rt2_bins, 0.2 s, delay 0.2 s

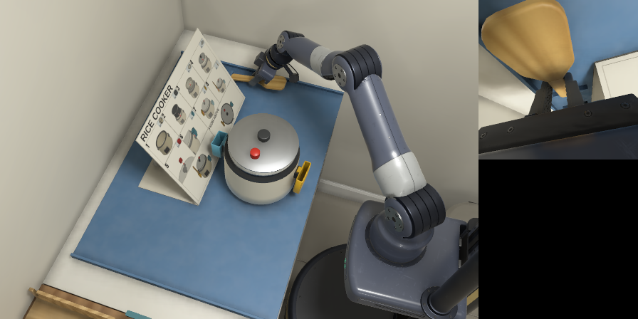R 563 -465 902, 49 -4 -87, 7 100 0, 22. Base. Camera 330 644 2199, 13 -52 -85, -97 -25 0

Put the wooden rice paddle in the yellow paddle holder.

0 90 130 126 132 178 130 254 128 128 128
